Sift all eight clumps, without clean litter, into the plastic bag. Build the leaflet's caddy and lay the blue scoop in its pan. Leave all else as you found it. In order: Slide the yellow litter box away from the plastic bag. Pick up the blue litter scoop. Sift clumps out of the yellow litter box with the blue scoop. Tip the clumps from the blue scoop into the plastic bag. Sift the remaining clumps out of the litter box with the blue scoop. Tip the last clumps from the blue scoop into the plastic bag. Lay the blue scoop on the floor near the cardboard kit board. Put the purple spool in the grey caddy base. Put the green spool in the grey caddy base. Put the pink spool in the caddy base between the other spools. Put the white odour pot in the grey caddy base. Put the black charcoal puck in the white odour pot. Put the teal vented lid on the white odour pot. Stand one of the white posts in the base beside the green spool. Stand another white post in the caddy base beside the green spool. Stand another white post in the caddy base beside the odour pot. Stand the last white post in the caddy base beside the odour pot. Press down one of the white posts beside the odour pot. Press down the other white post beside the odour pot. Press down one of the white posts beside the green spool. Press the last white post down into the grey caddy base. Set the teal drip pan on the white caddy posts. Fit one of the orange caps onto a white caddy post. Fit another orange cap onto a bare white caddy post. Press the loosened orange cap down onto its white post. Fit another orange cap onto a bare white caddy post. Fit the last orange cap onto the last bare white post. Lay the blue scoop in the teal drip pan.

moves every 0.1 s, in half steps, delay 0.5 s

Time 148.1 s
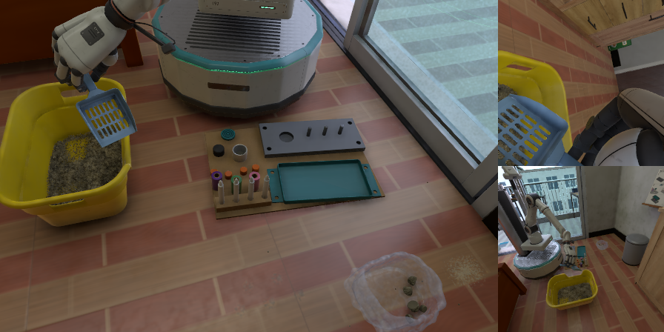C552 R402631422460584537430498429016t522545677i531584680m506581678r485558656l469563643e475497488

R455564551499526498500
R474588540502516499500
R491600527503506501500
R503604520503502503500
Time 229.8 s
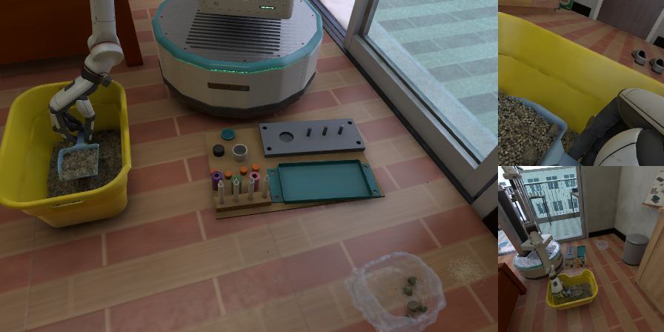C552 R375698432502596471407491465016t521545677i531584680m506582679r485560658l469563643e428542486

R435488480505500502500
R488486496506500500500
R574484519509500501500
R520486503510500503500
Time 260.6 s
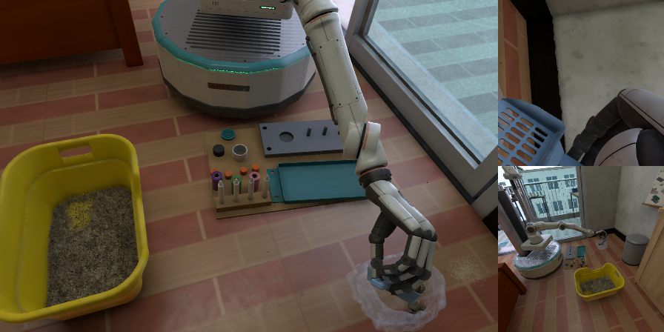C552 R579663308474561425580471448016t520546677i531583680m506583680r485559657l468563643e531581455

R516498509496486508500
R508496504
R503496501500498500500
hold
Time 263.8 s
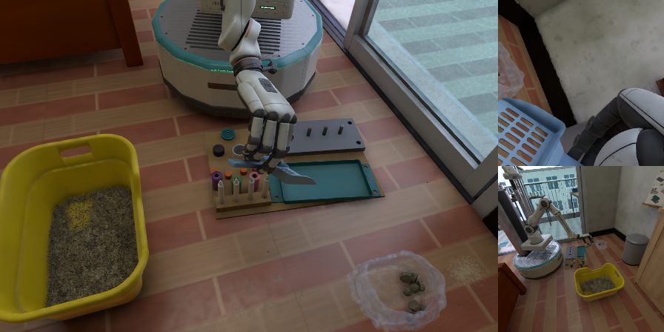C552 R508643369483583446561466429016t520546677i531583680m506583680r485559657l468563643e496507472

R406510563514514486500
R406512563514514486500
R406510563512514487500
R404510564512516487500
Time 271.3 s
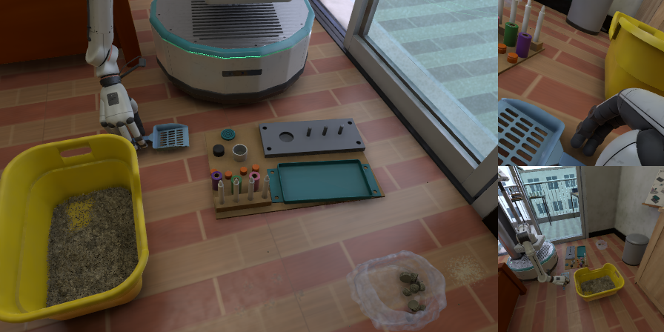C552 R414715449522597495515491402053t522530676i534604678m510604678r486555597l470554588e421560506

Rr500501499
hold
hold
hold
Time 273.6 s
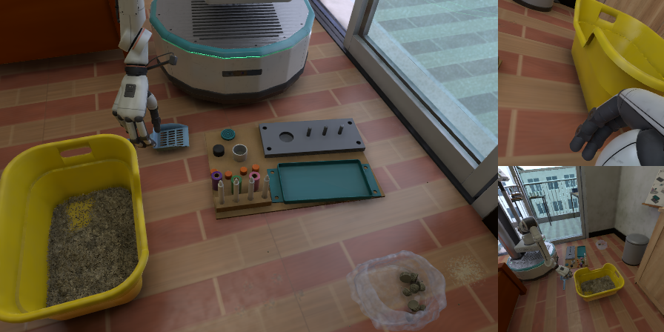C552 R432698436515599499469503405043t521534677i534599678m509599678r486557594l470556585e444534491

R556478461502522508500
R556478461502522508500
R558476459500524508500
R558476463498522508500
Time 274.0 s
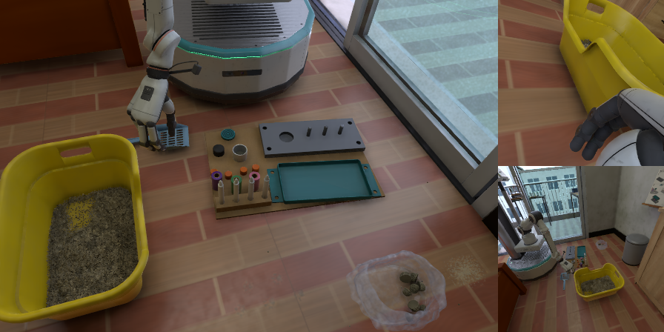C552 R443694429511599501452506412044t521534677i534599678m509599678r486557594l470556585e457529485

R556476461498522508500
R556476459498522508500
R556478461500522508500
R556478461500524506500
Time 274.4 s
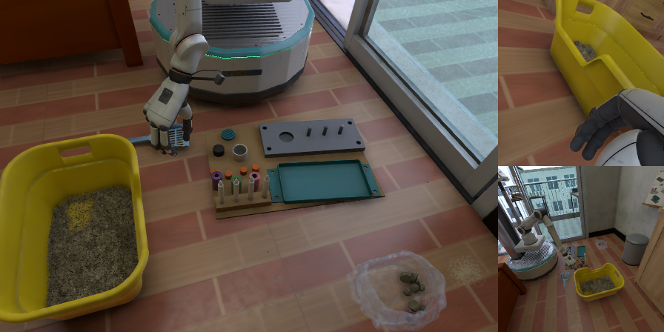C552 R457689419506600500435504424044t521534677i534599678m509599678r486557594l470556585e478525479

R556478463502526504500
R552480464504526500500
R546484468504522498500
R531488477502516498500
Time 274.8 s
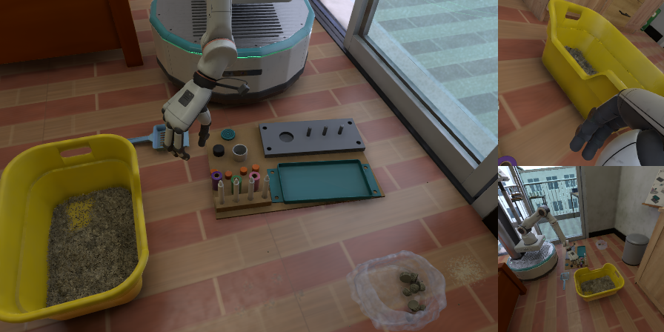C552 R469684411500600498423499436044t521534677i534599678m509599678r486557594l470556585e492525478

R517492489500510498500
R504496496
hold
hold
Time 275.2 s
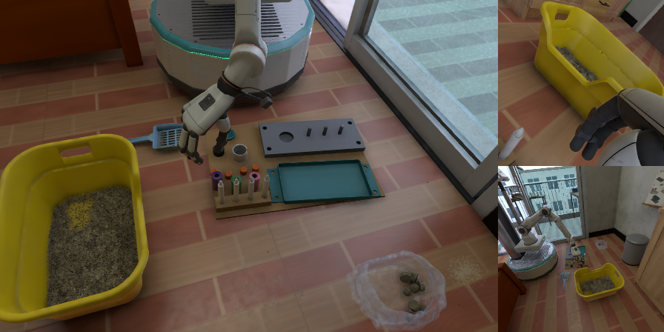C552 R480680404499600499414499450044t521534677i534599678m509599678r486557594l470556585e501527477

R500516500
R502538500
R504562502
R504572502
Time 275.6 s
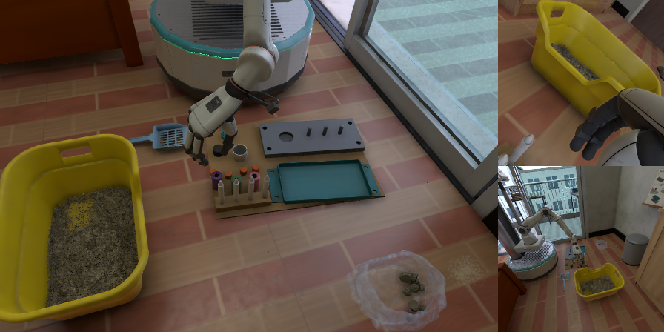C552 R483679402500600500411500455044t521534677i534599678m509599678r486557594l470556585e504528477

R502576502
R502574502
R502558500
R502540500
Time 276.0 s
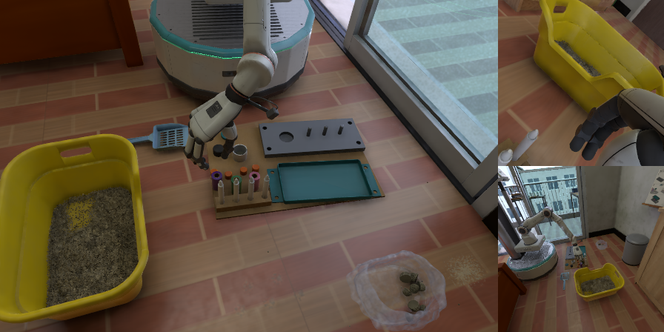C552 R483685402500600500411500455044t521534677i534599678m509599678r486557594l470556585e504531475

R502518500
R500504500
hold
hold
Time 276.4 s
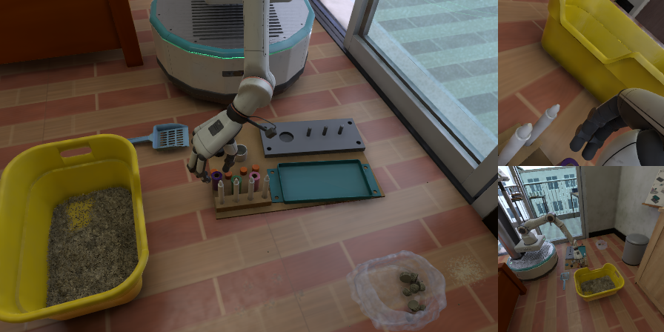C552 R484703402500600501411500455044t521534677i534599678m509599678r486557594l470556585e505547470

Rt500503500i500499500m500497500
Rt500509500i500493500m500491500
Rt500502500i500500501m500499500
Rt501505499i500498500m500498499r500500499l500500499
Rt500501500i500498500m500497500r499500500l500499500
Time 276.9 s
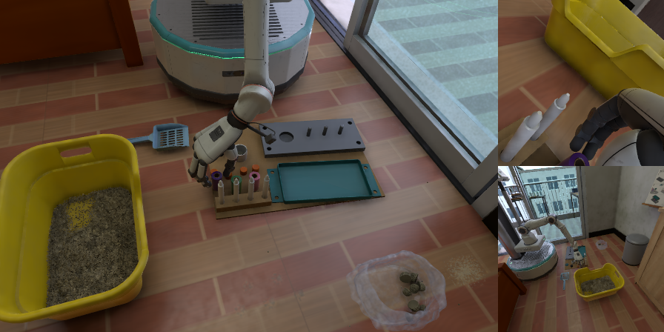C552 R484706402500600500411500455044t521534677i534599678m509599678r486557594l470556585e505550469

Rt500504500i500494500
Rm500496500r500500501
Rt500504500i500495500m500497500l501500500
Rt501504499i499498499m500498499r500500499l501501499
Rt501508498i499497499m500496499r500500496l501501496
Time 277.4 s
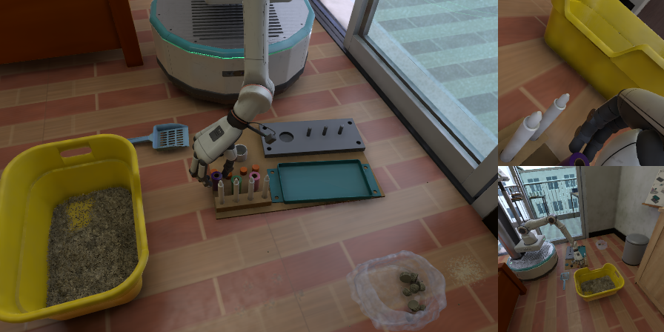C552 R484705402500600500411500455036t521539676i534596678m509595678r486557593l470556585e505550469

Rt501510497i499496498m500496498
Rt501510497i499494498m500495498r500500496l501501496
Rt501509498r500500496l501501496
Rr500500496
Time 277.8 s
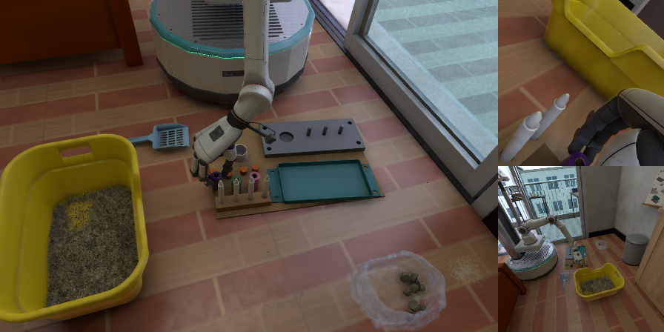C552 R484705402500600500411500455028t521542677i534591679m509590678r486557594l470555585e505550469

R500494500r500501496l500501497
R502478502i500495499r500501496l500501497
R508460506
R531454520r500501496l500501497
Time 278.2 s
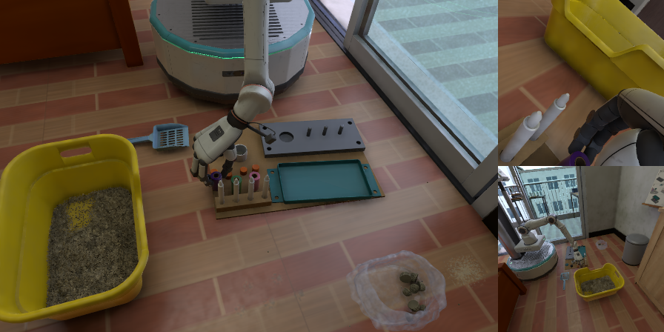C552 R484705402500600500411500455026t521543676i533591678m509589677r486557589l470556580e505550469

R554458539t500510498l500501497
R574470554t500512497i499494498m500495498r499501497
R583480560t501513496i499493498m500494498r499502498l500501498
R589488562t501514496
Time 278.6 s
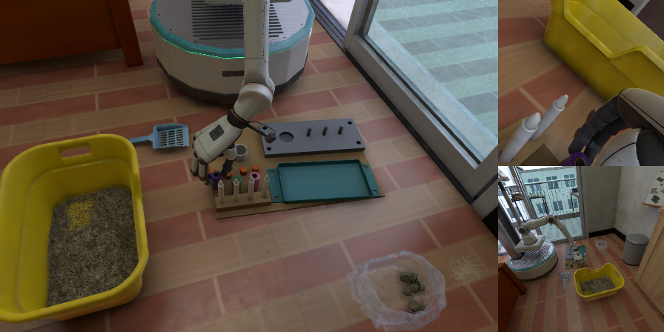C552 R484704402500600500411500455026t522543676i533591678m509589677r486558585l470558577e505548470

R589488562r500502499
R589488562
R589488562
R589490562
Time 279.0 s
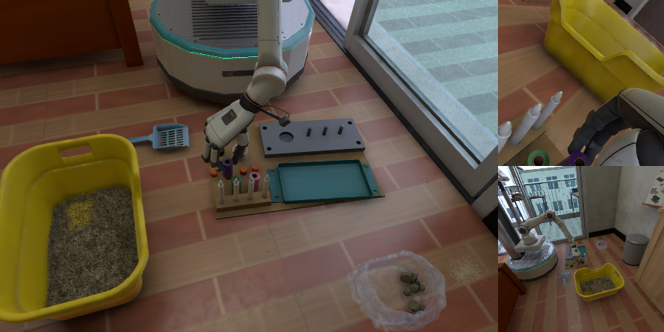C552 R497695411500600499411500455025t521543676i534591678m509589677r486559580l469559573e516537475

R587490562
R589488562
R587488560
R589488562
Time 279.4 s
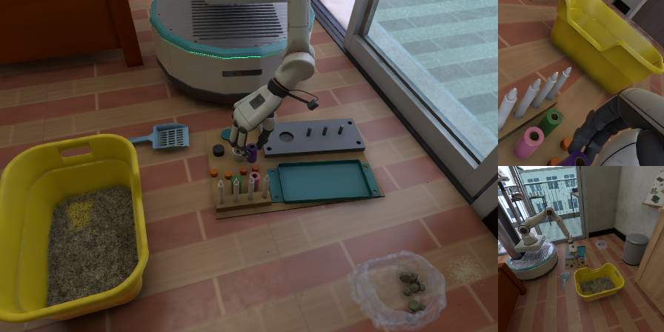C552 R516692424500600499411499455025t521544676i534591678m509589677r486560579l469560572e529533482

R587488562
R583490558
R580490554
R560492541
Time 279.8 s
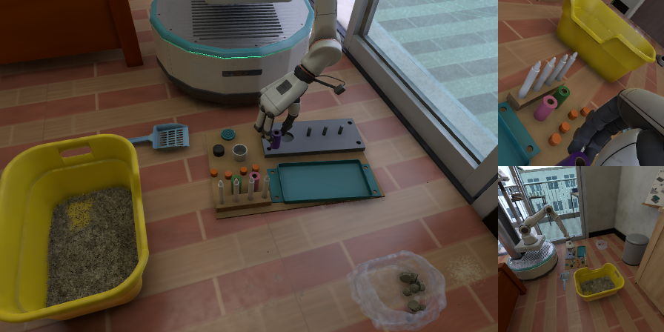C552 R533690436500600499411499455025t521544676i534591678m509589677r486560579l469560572e539531489

R543494528
R521496515
Rt501511497i499494499r499501500
Rt501510498i499495499m499495499
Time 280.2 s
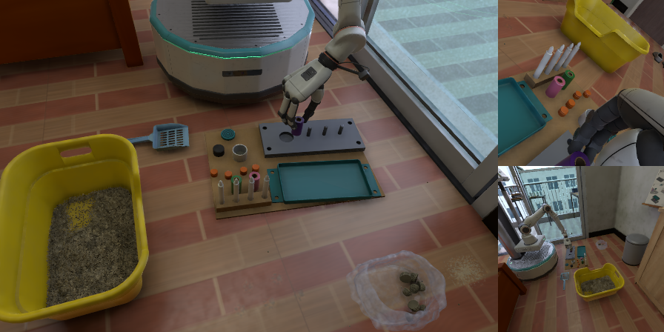C552 R554688450500600499411499455025t521544676i534591678m509589677r486560579l469560572e552529501

Rt501509498
R500502500
R504516500
R508530500
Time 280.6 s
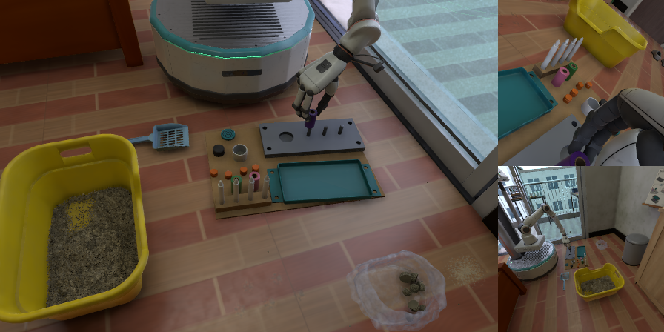C552 R562687456500600500411500455025t521544676i534591678m509589677r486561579l469560572e555529504

R506542502
R502546502
R500544500t501511497i499494498
R500536500t501512497i499493498m500494497
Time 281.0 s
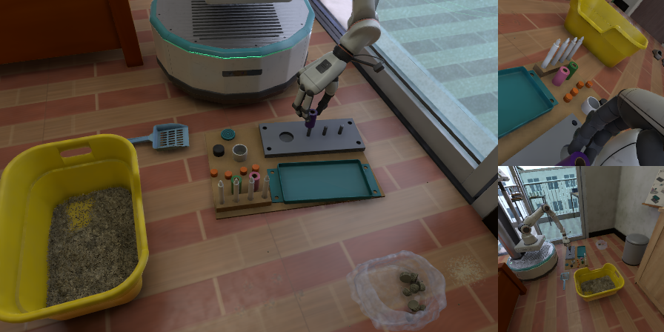C552 R562687456500600500411500455025t521543676i534591678m508589678r485561579l469560572e556531504

R500520500t501514496
hold
hold
Rt501510498i499495499m500496499
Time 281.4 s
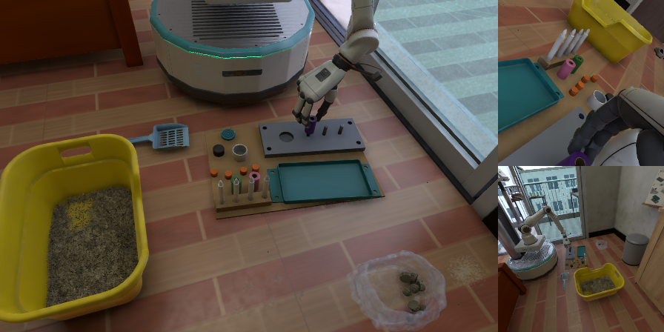C552 R563697456500600501411500455025t522543676i534591678m508589678r485561579l469560572e558539502

R500500500t500503500i500498500m500498500
Rt500499500i500501500m500501500
R500498500t500499500i500501500m500501500
R498484502t500498500i500502500m500502500
R496464500t500498500i500503500m500503500
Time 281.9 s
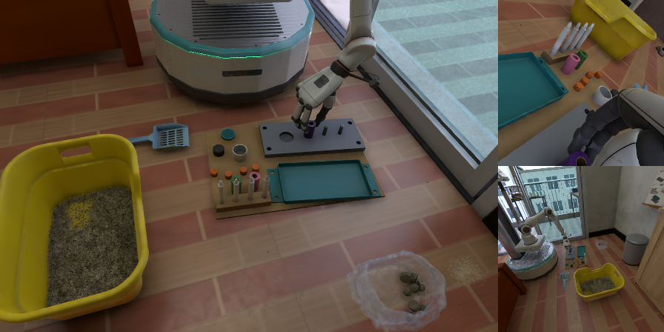C552 R563700456500600500411500455025t521543676i534591678m509589678r485561579l469560572e559541502

R485446487498506500500t500494500i500506500m500507500r500499502l500499502
R469442472496514500500m500507500r500500505
R448464455492522500500i499503500r500498505l501497507
R433492441490528498500t500498500r500497509l502496506
R425508436490532498500l501498507
R423508432488532497500r500501505l501499505
